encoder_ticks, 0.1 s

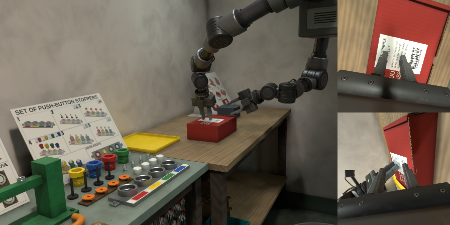R joints 6 1 -69 86 68 -30 -85, 467 -23 876, 90 -2 -43, -43 1 -90, 40. L joints 69 1 -117 47 -41 14 -127, 580 19 835, 0 -34 -94, -100 3 -1, 28. Torso joints 892. Base. Camera -69 1464 1160, 51 -84 -18, -86 -51 -5
2113,2054,1257,3025,2825,1710,1079,40,2839,2054,718,2584,1587,2210,600,28,892,0,0,2048

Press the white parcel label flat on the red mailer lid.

2087,2097,1278,3148,2850,1694,995,40,2854,2084,735,2662,1577,2171,622,28,891,0,0,2048
